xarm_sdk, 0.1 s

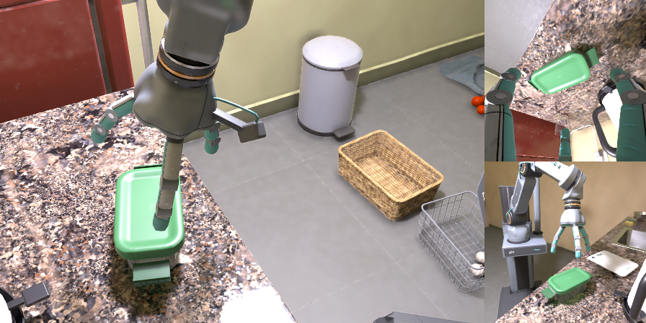R 659 191 160, 30 -4 -95, 62 76 17, 142, tips 0 -82 147, 71 41 146, -71 41 147. Camera 471 652 598, 14 -73 -67, -98 -18 0
arm.set_servo_cartesian([659.2, 191.0, 159.9, 170.1, 14.7, 138.2])
arm.set_gripper_position(850)
arm.move_thumb(0.0, -82.1, 146.9)
arm.move_index(71.0, 41.2, 146.2)
arm.move_middle(-70.7, 41.0, 146.6)

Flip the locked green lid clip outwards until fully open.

finish()
